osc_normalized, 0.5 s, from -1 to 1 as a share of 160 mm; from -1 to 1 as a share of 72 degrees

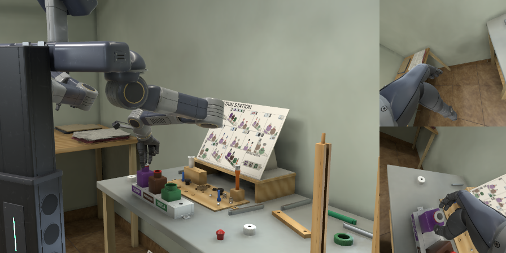R 452 -31 135, 1 1 -100, 96 26 1, 45, tips 15 16 124, 24 75 125, 7 77 124, -10 42 58, -22 41 53. L 543 458 329, 0 0 -100, -100 0 0, 96, tips 15 12 123, 21 -106 124, 4 -106 125, -13 -107 122, -28 -104 102. Base. Camera -936 -930 564, 88 44 -17, 45 -89 0

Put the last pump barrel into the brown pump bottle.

[0.002, -0.001, 0.209, 0.000, 0.000, 0.000, -0.20, 0.000, 0.006, 0.000, 0.000, 0.000, 0.000, 0.000, -0.029, 0.008, 0.001, -0.002, 0.032, 0.000, -0.004, 0.023, 0.000, 0.000, 0.000, 0.000, 0.000, 0.000, -1.00, 0.000, 0.000, 0.000, 0.000, 0.000, 0.000, 0.000, 0.000, 0.000, 0.000, 0.000, 0.000, 0.000, 0.000, 0.000, 0.000, 0.000, 0.000]
